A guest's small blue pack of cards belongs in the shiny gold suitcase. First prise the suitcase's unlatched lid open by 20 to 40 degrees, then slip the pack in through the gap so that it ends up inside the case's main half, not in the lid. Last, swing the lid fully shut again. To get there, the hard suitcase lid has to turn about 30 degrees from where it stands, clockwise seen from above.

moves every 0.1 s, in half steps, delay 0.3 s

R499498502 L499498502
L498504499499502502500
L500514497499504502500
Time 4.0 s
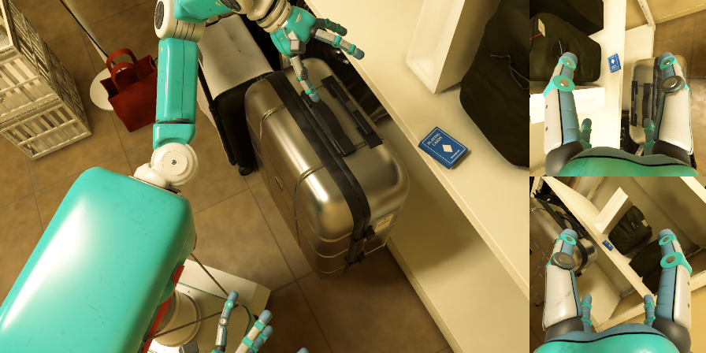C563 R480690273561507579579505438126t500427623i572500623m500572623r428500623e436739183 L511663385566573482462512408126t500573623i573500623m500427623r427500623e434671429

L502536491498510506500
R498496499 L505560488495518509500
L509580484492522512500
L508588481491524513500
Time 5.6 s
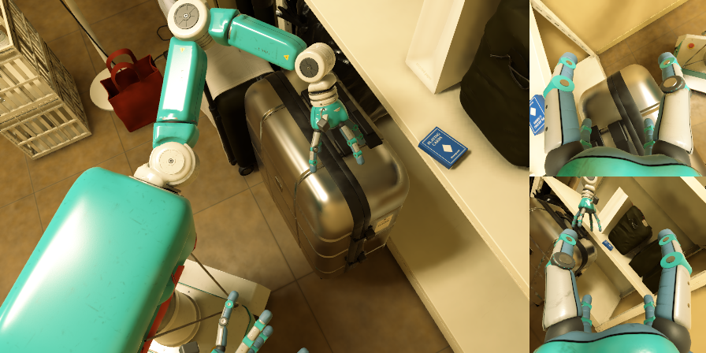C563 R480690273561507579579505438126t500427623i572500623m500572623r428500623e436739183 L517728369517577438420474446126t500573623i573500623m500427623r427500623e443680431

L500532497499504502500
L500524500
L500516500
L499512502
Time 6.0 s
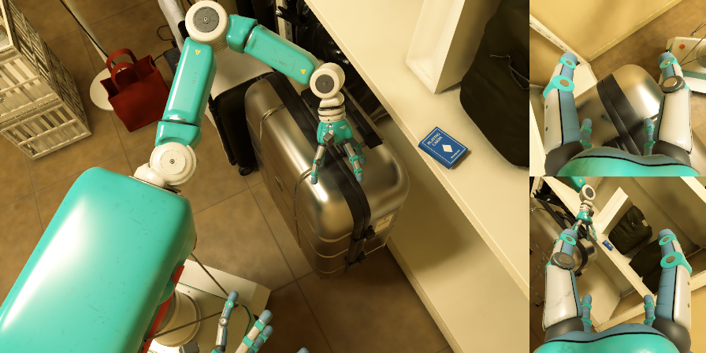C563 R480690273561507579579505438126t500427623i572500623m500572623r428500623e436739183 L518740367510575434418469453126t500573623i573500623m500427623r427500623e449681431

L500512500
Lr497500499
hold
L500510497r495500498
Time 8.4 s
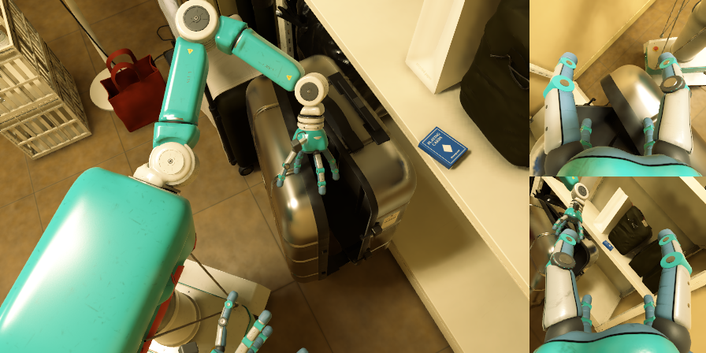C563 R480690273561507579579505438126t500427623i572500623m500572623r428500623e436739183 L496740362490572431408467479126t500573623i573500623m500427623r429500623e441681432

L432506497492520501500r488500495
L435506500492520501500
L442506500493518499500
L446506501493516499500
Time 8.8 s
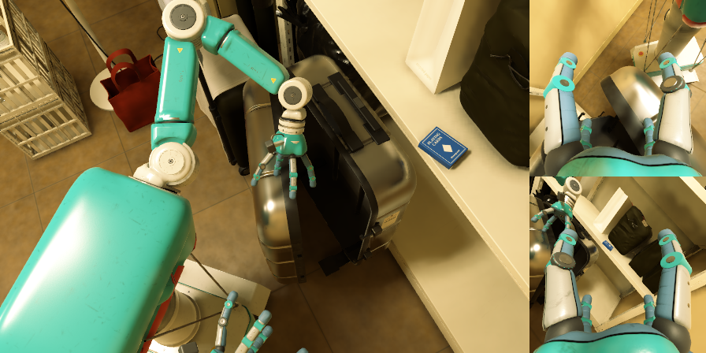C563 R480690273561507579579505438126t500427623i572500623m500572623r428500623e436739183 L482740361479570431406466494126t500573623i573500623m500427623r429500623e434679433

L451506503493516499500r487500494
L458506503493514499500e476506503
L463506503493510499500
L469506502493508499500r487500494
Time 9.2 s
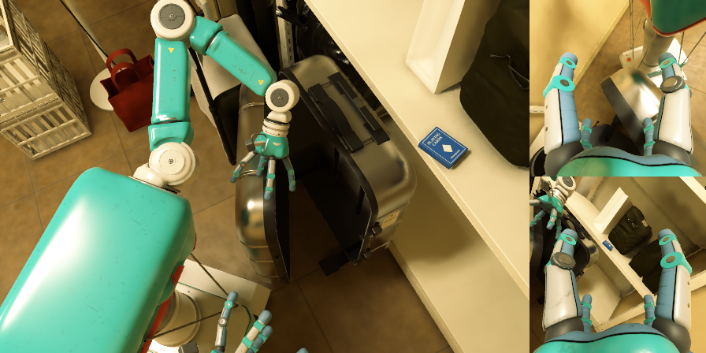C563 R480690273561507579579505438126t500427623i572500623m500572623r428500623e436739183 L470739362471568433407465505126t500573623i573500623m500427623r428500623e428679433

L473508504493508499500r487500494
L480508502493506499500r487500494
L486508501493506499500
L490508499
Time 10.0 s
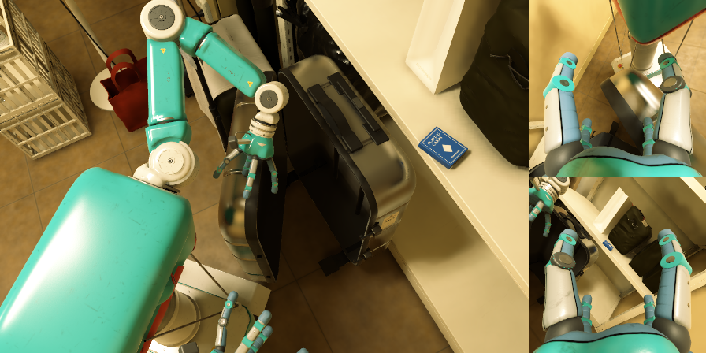C563 R480690273561507579579505438126t500427623i572500623m500572623r428500623e436739183 L462739363464566434408464514126t500573623i573500623m500427623r429500624e423679433

L499470502
L499470502r498500498
Lr509500504
Lr511500505
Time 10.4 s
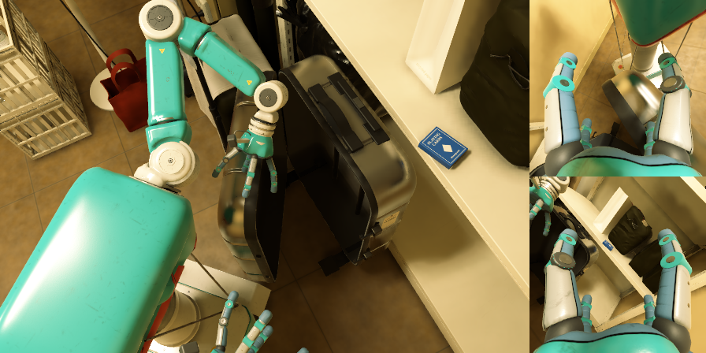C563 R480690273561507579579505438126t500427623i572500623m500572623r428500623e436739183 L462736363464565433408465515126t500573623i573500623m500427623r416500618e421679432

L500498500500500500500r508500504
Lr505500502
hold
L497498500r501500501
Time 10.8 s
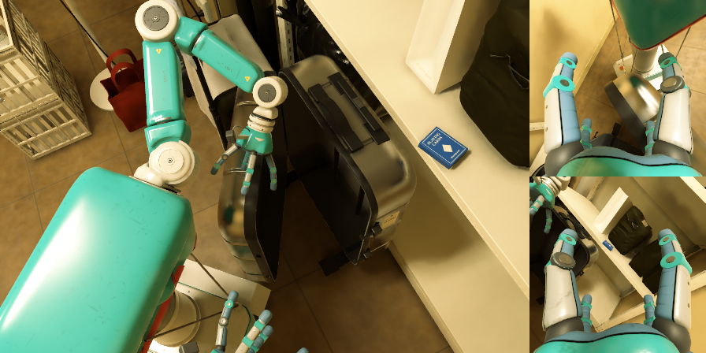C563 R480690273561507579579505438126t500427623i572500623m500572623r428500623e436739183 L462735363464565433408465515126t500573623i573500623m500427623r425500622e421679432

L500498500t500495500i495500500m500505500r505500501
L510496503500496500500t500495502i492500503m500508503r510500503
L526496506499490502500t500483504i474500505m500526505r528500505
L548494509497482503500t500496501i494500502m500506502r506500502
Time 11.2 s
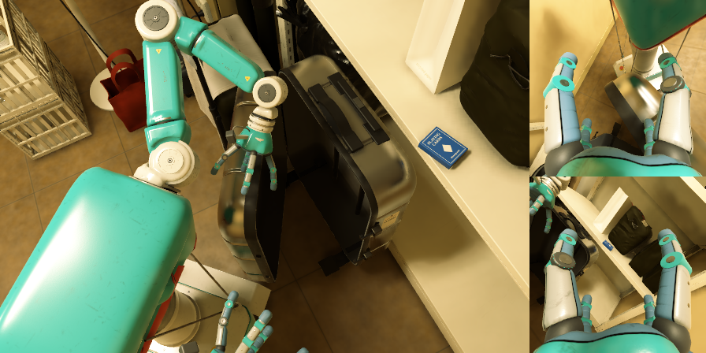C563 R480690273561507579579505438126t500427623i572500623m500572623r428500623e436739183 L462734363464565433408465515126t500571623i571500623m500429623r428500623e421679432

L571494513498474506500t500486502i478500502m500522502r521500502
L582492518496468507500t500507497i511500496m500489496r488500496
L587490519495468506500t500497499i495500499m500505499r506500499
L589490518495466503500t500510497i516500496m500484496r484500496
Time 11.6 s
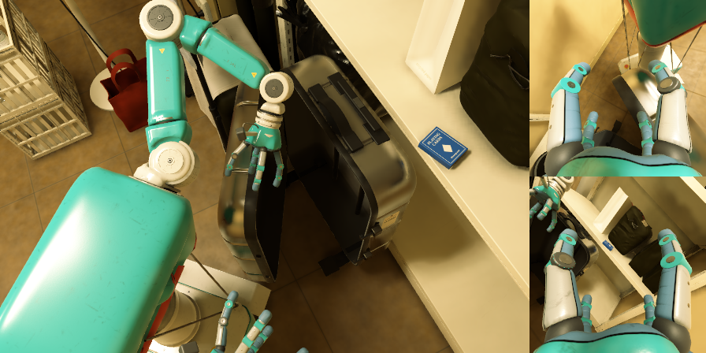C563 R480690273561507579579505438126t500427623i572500623m500572623r428500623e436739183 L472734364472564428407463504102t500560626i555500627m500445627r445500627e425679433

L591490520496466505500t500506498i511500497m500489497
L594488522495464506500
L596488524493464505500
L593488524493464505500
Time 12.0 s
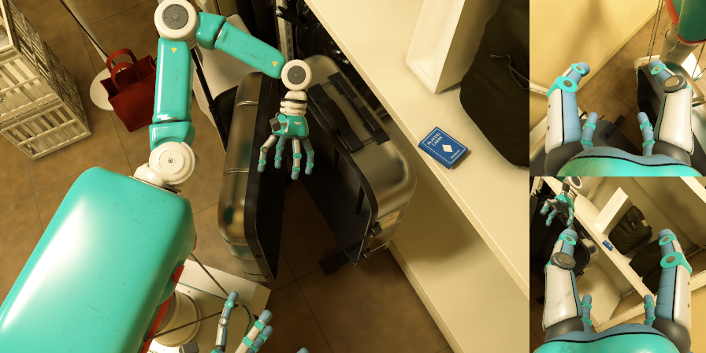C563 R480690273561507579579505438126t500427623i572500623m500572623r428500623e436739183 L492732368488560421411458483115t500565624i563500625m500437625r438500625e433680433

L590488524495464503500
L588486523495466503500
L587486524492466503500
L587486524492466503500
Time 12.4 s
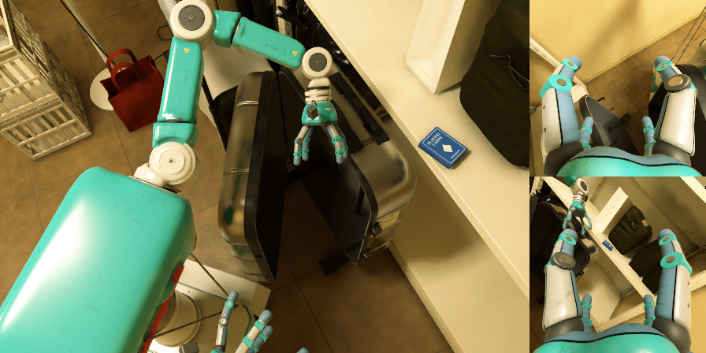C563 R480690273561507579579505438126t500427623i572500623m500572623r428500623e436739183 L513730374507556417420454462122t500568623i567500623m500433623r433500623e441681432

L586486526492466503500
L589486528492464503500
L592484528492464503500
L589484528492464503500
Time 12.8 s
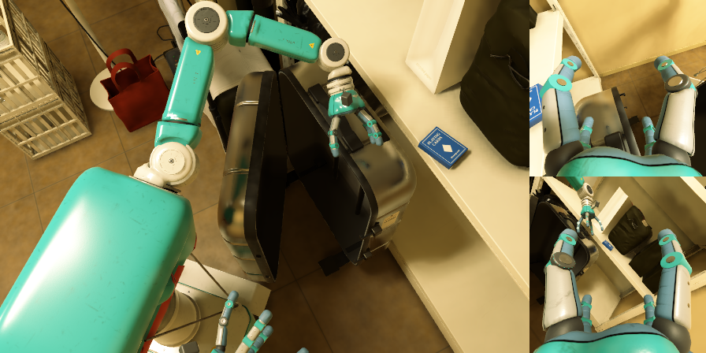C563 R480690273561507579579505438126t500427623i572500623m500572623r428500623e436739183 L533727379526552418433449446122t500568623i568500623m500432623r433500623e449682431

L586484529492466503500
L583484529492466503500
L582484528490468502500
L574484527490470502500
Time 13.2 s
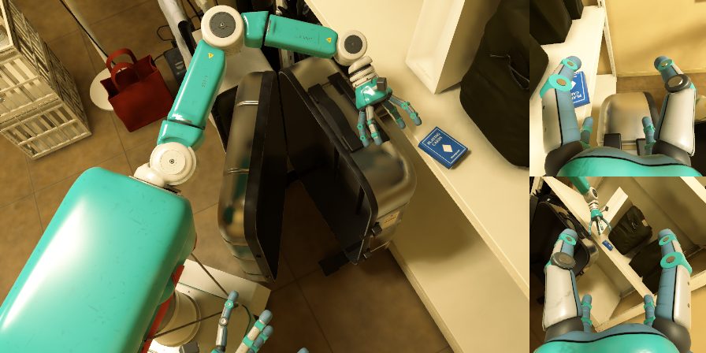C563 R480690273561507579579505438126t500427623i572500623m500572623r428500623e436739183 L553724385545548425451443434122t500568623i568500623m500432623r433500623e458684428

L566484525492474503500
L545488518496482502500
L525492508497488500500
L509494505
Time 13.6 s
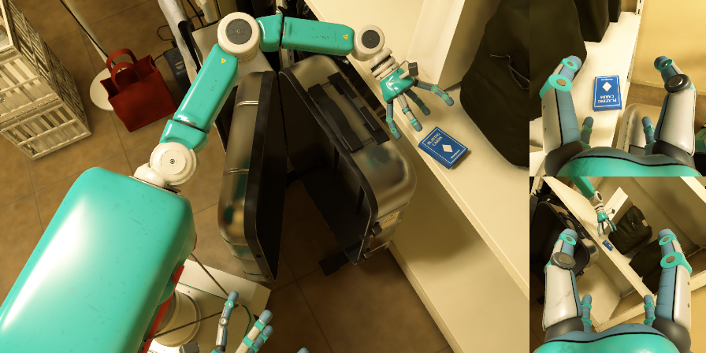C563 R480690273561507579579505438126t500427623i572500623m500572623r428500623e436739183 L570721391559544433467437429122t500568623i568500623m500432623r433500623e466687425

L502496501
hold
hold
hold
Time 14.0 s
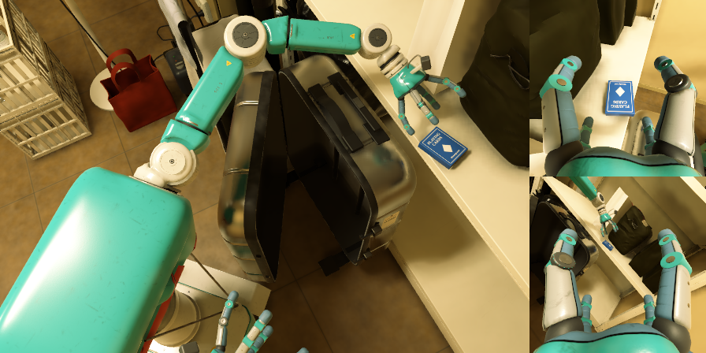C563 R480690273561507579579505438126t500427623i572500623m500572623r428500623e436739183 L573721393563544436471436429122t500568623i568500623m500432623r433500623e468688424

hold
L496496502
L496494502
hold
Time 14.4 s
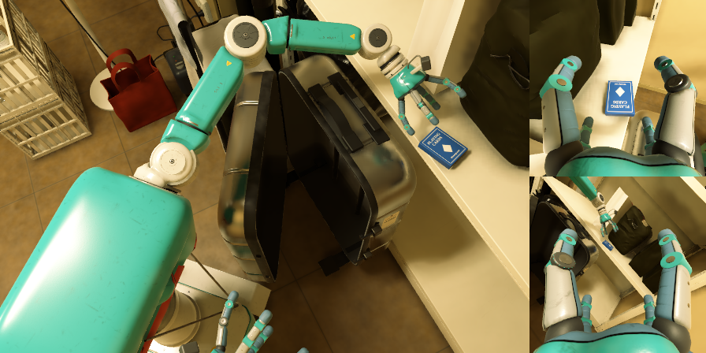C563 R480690273561507579579505438126t500427623i572500623m500572623r428500623e436739183 L573721393563544436471436429122t500568623i568500623m500432623r433500623e468688424

hold
L500498497
L506504490505502504500
L514514480509502508500
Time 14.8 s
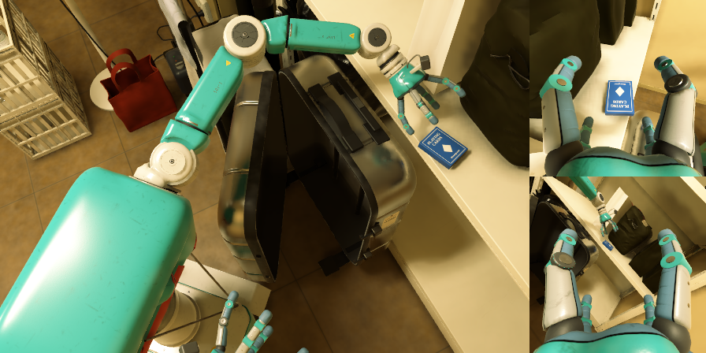C563 R480690273561507579579505438126t500427623i572500623m500572623r428500623e436739183 L573720393563544436471436429122t500568623i568500623m500432623r433500623e468688424

L523526467514504512500e539500473
L529536459517504514500
L527534462512502510500
L517534477505500507500t500495500i496500500m500504500r504500500
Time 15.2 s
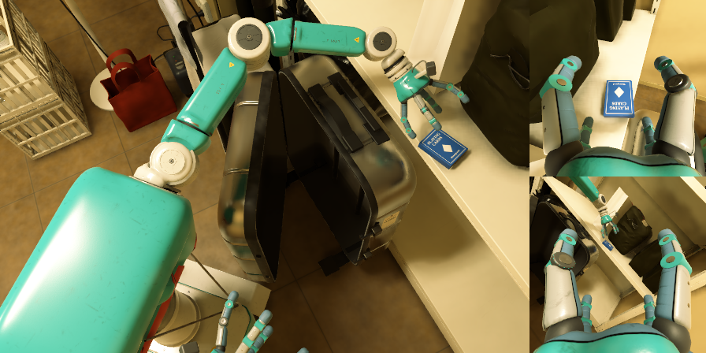C563 R480690273561507579579505438126t500427623i572500623m500572623r428500623e436739183 L576724389559551437473439425122t500568623i568500623m500432623r433500623e473688421

L509526489t500487500i488500500m500512500r511500500
L504516493i488500500m500512500r511500500
L500506497t500491500i489500500m500511500r511500500
L498500499i489500500m500511500r511500500
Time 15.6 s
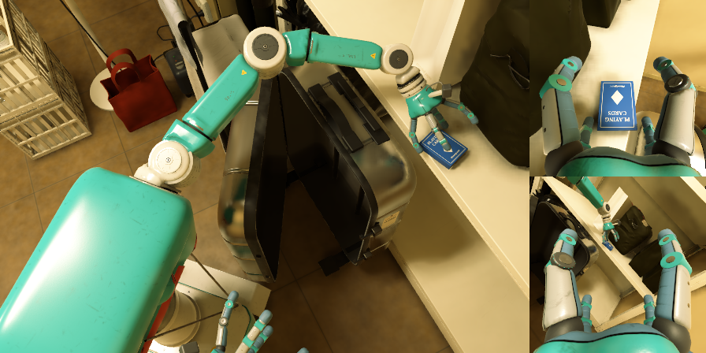C563 R480690273561507579579505438126t500427623i572500623m500572623r428500623e436739183 L580732383555558440476442422112t500562623i563500623m500437623r437500624e479690416

Lt500496500i489500500m500512500r511500500
L500498500t500495500i496500500m500499500r499500500
L499498502t500494500i495500500r498500500
Lt500498500i499500500m500501500r501500500
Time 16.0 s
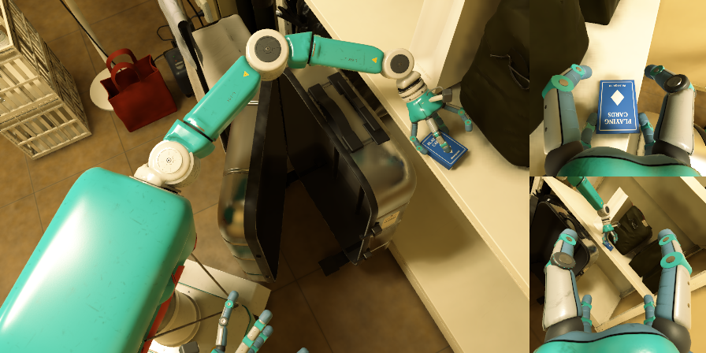C563 R480690273561507579579505438126t500427623i572500623m500572623r428500623e436739183 L581733382555558440476442422093t500553623i549500623m500447623r447500623e480690416

L497500500t500499500i489500499m500513500r513500500
Lt500490499i477500495m500527497r527500497
L499500502t500479497i465500489m500540492r539500492
Lt500479496i471500489m500541490r541500490
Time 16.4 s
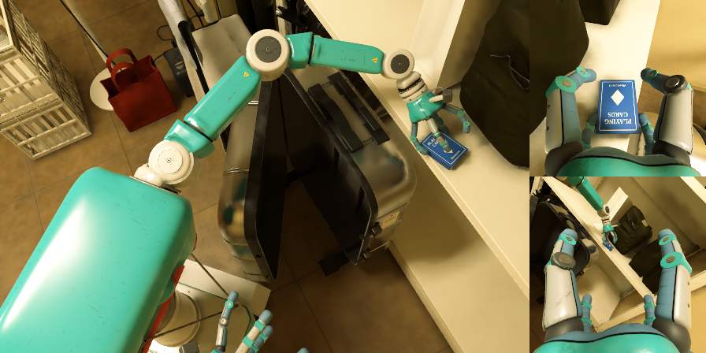C563 R480690273561507579579505438126t500427623i572500623m500572623r428500623e436739183 L581734382555557440476442422089t500549623i544500623m500447623r446500623e480690416

Lt500505501i518500504m500508500r508500500
Lm500509500r509500500
Lm500510500r511500500
Lt500505500i513500501m500513500r514500500
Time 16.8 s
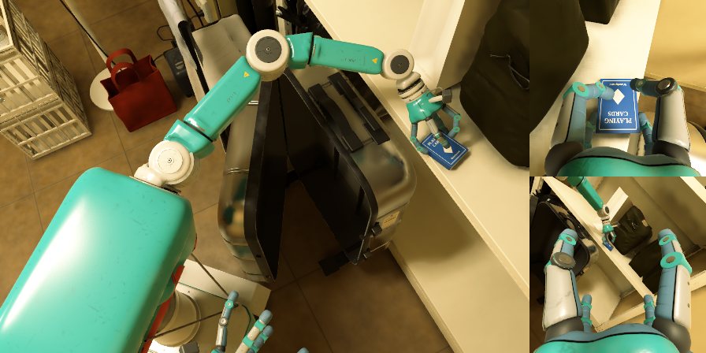C563 R480690273561507579579505438126t500427623i572500623m500572623r428500623e436739183 L581734383555557440476442422069t500531621i517500616m500449623r448500623e480691416

Lt500502500m500514500r515500500
Lm500516499r517500499
Lm500517499r518500499
L498494499m500519499r520500499
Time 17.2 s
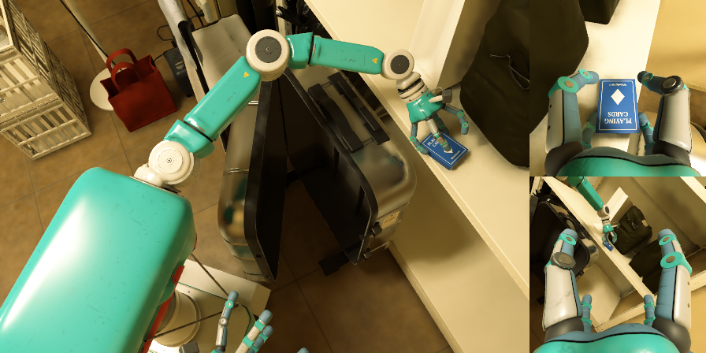C563 R480690273561507579579505438126t500427623i572500623m500572623r428500623e436739183 L581734382555557440476442422083t500544623i544500623m500448623r447500623e480691416

L497490500m500520499r521500499
L496480502m500521498r523500498
L495468503500500500500m500523498r524500498
L487452500m500524497r525500497
L480442499m500526497r526500497
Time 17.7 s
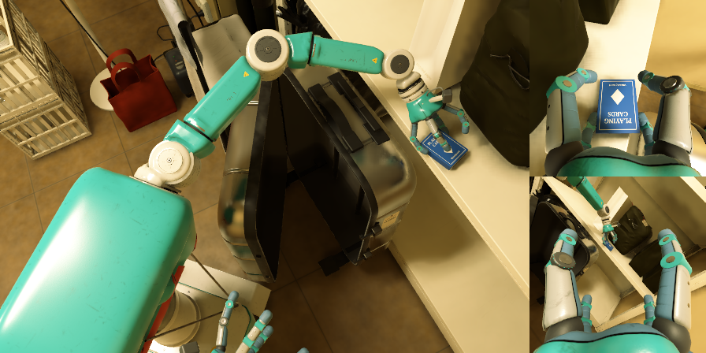C563 R480690273561507579579505438126t500427623i572500623m500572623r428500623e436739183 L580732383555558440476442422083t500544623i544500623m500448623r448500623e479690416

L481450497m500527497r528500497
L486466498m500528496r529500496
L491484498m500530496r530500496
L496492499m500531495r531500495
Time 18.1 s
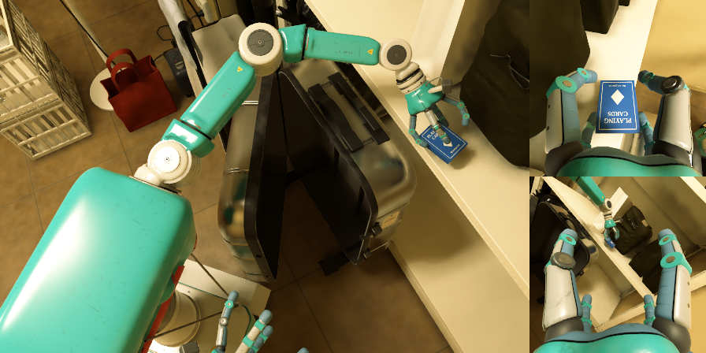C563 R480690273561507579579505438126t500427623i572500623m500572623r428500623e436739183 L577723382555558440476442422083t500544623i544500623m500448623r448500623e476687418

Lm500532494r532500494
Lm500534494r534500494
Lm500535493r535500493
Lm500536493r536500493
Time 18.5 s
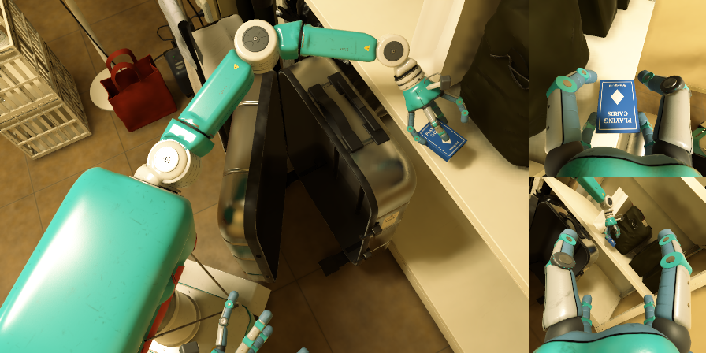C563 R480690273561507579579505438126t500427623i572500623m500572623r428500623e436739183 L577721382555558440476442422083t500544623i544500623m500448623r449500623e475686419

L493496496502502501500m500537492r537500492
L482498490505504504500m500538492r538500491
L466498481511504509500m500539491r539500491
L446500467515506516500m500541490r540500490
L430500456520508520500m500542490r541500490
L418504451524508521500m500543489r542500489
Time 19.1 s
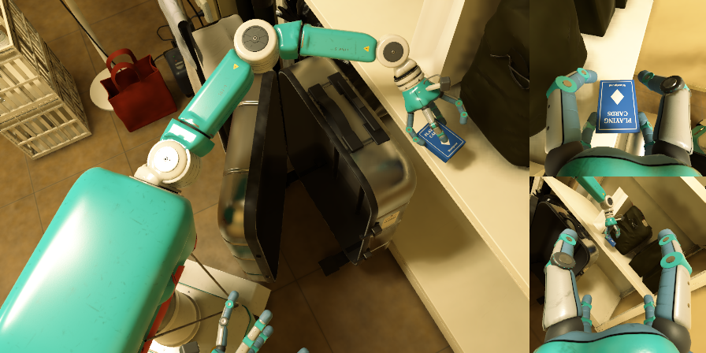C563 R480690273561507579579505438126t500427623i572500623m500572623r428500623e436739183 L574721380553560440476443421083t500544623i544500623m500448623r449500623e473685419

L412506452526508522500m500544489
L412508452526508522500m500544488r543500488
L410512452527506521500
L404514452530504520500
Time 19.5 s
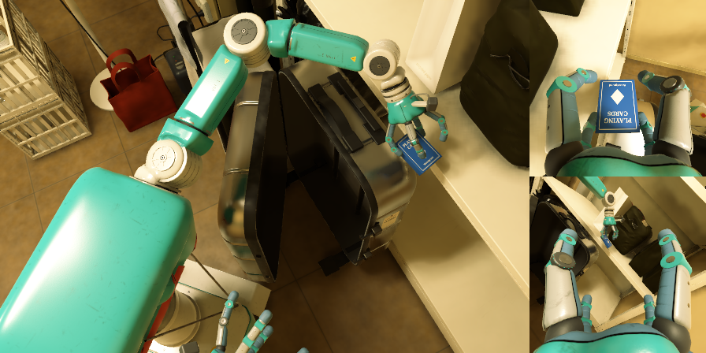C563 R480690273561507579579505438126t500427623i572500623m500572623r428500623e436739183 L559723371540576449479453414082t500544623i544500623m500449623r449500623e468682422

L403514454531502519500
L406516456530500517500
L412518462528498516500
L418516467527496515500e517484483
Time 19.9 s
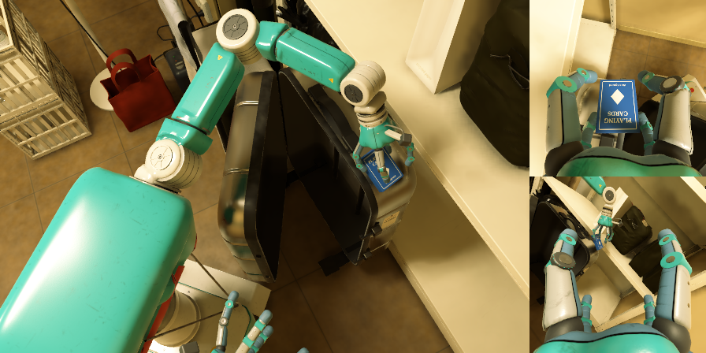C563 R480690273561507579579505438126t500427623i572500623m500572623r428500623e436739183 L539727361526590466482470406082t500544623i544500623m500449623r449500623e467681422

L434514475522496511500
L455508482515498507500
L474504491509498505500
hold
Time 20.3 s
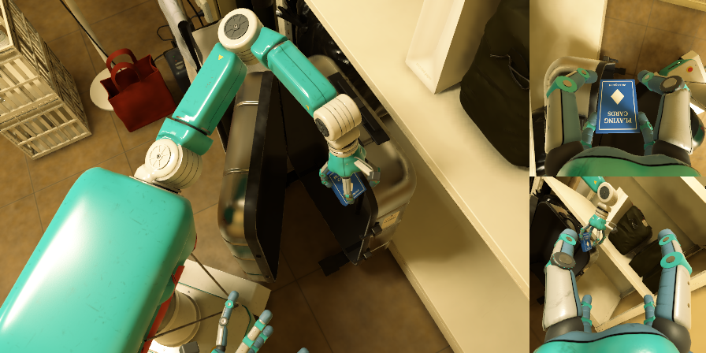C563 R480690273561507579579505438126t500427623i572500623m500572623r428500623e436739183 L520731353516598486486488402082t500544623i544500623m500449623r449500623e470679419

hold
hold
L499498502
R498502499e502512507 L499504502e504516501
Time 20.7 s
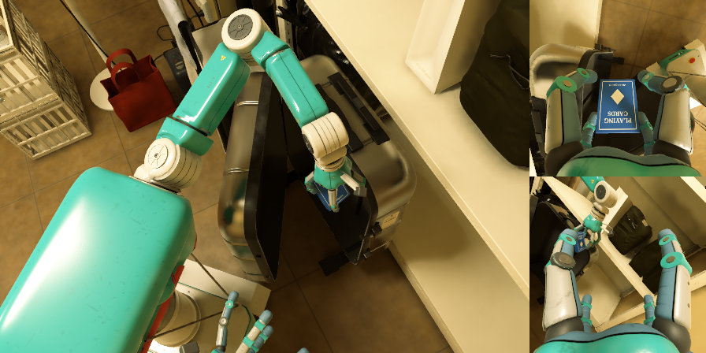C563 R480690273561507579579505438126t500427623i572500623m500572623r428500623e436739183 L516732352514599491487493401082t500544623i544500623m500449623r449500623e472678418

R500516500e509536518 L498516499e513546503
R500526500e513552524 L500526500e519570506
R499522502e516548524 L499522502e516572506
R496506502e513530522 Le512556505
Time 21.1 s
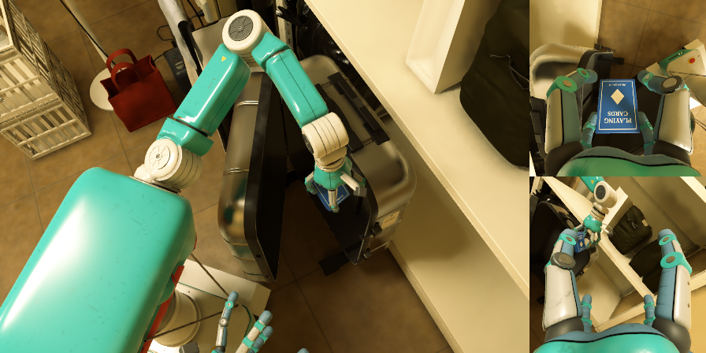C563 R480692273561507579579505438126t500427623i572500623m500572623r428500623e437742184 L516734352514599491487493401082t500544623i544500623m500449623r449500623e473682419

hold
hold
hold
hold
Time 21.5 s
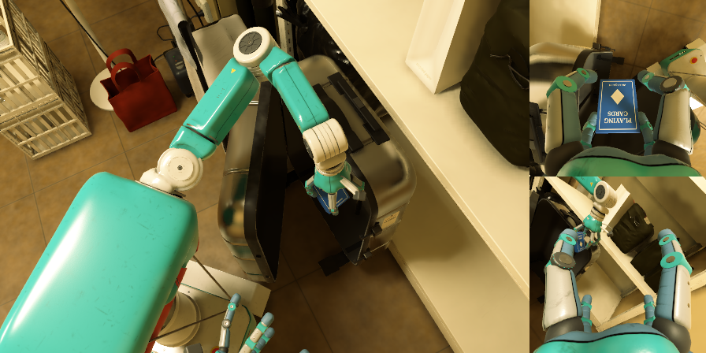C563 R480695273561507579579505438126t500427623i572500623m500572623r428500623e439749189 L516737352513599492487493401082t500544623i544500623m500449623r449500623e475694420

E428500
hold
hold
R497498501
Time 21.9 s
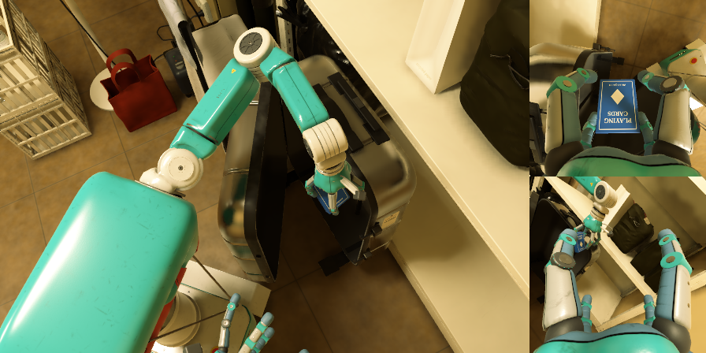C563 R480695273561507579579505438126t500427623i572500623m500572623r428500623e439749189 L516737352514599492487493401082t500544623i544500623m500449623r449500623e475694420

hold
hold
L499510502
L498528504
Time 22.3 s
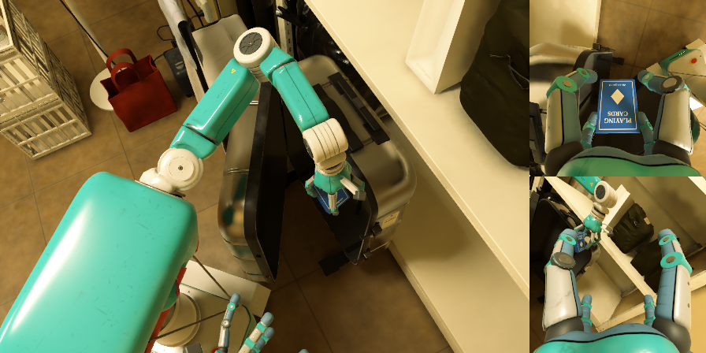C563 R480695273561507579579505438126t500427623i572500623m500572623r428500623e439749189 L516737352514599492487493401082t500544623i544500623m500449623r449500623e475694420

L496548507501500498500
L495566506504500497500
L494584508504500495500
L495596511504500495500
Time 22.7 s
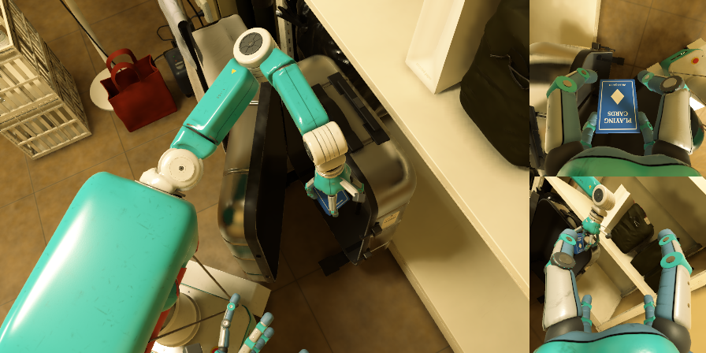C563 R480695273561507579579505438126t500427623i572500623m500572623r428500623e439749189 L516744352514599492487494401082t500544623i544500623m500449623r449500623e474694421

L494600513504502495500
L495600511504502497500
L497598510504502497500
L497594510504502497500
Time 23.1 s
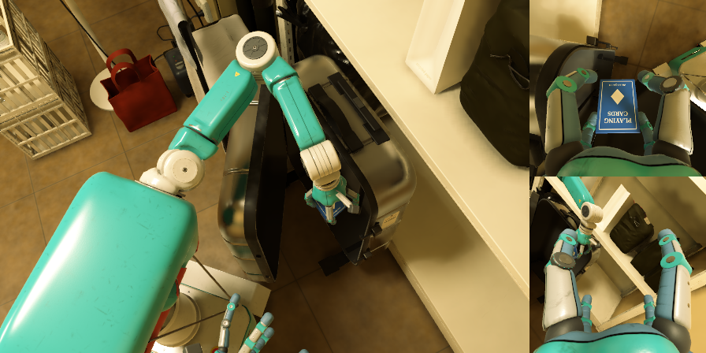C563 R480695273561507579579505438126t500427623i572500623m500572623r428500623e439749189 L515764355517598495487498401082t500544623i544500623m500449623r449500623e475700421

L497596512502502496500
L498600513502502496500
L500602513504502497500
L500600513504502497500
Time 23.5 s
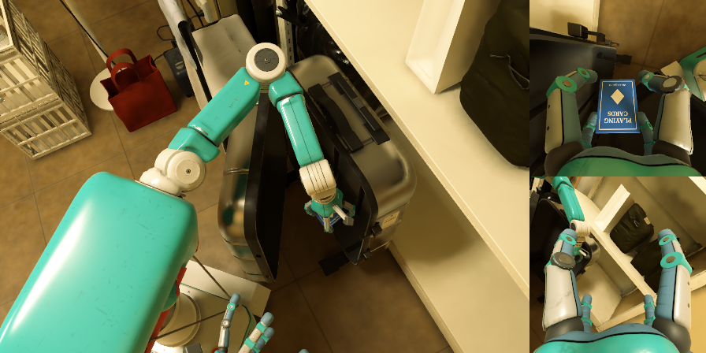C563 R480695273561507579579505438126t500427623i572500623m500572623r428500623e439749189 L515786357519598497485500401082t500544623i544500623m500449623r449500623e478709421

L499600515502502496500
L499600515501504498500
L500596513501504498500
L501592512501504498500
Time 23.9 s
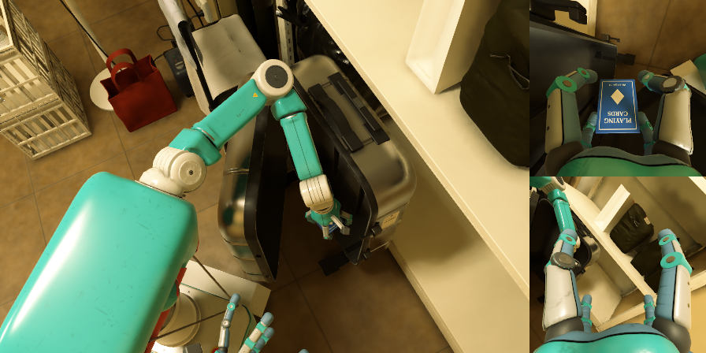C563 R480695273561507579579505438126t500427623i572500623m500572623r428500623e439749189 L515809360520598499483502401082t500544623i544500623m500449623r449500623e479723419

L502594514501504498500e500556482
L504596515501504498500e500558478
L505590513e497556479
L503584512500504500500e495552478
